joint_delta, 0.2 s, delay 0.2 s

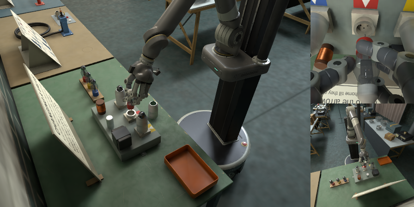R joints -14 22 3 109 -18 27 -81, 668 172 177, 45 8 -89, -19 98 -1, 31, tips 0 -22 174, 30 0 174, 0 32 179, -30 5 177. Torso joints 737. Base. Camera 875 964 880, -28 -68 -67, -93 37 1

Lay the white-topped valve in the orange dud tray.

R497481499526511482522485t500515494i500500500m500480494r500495498 B500500500
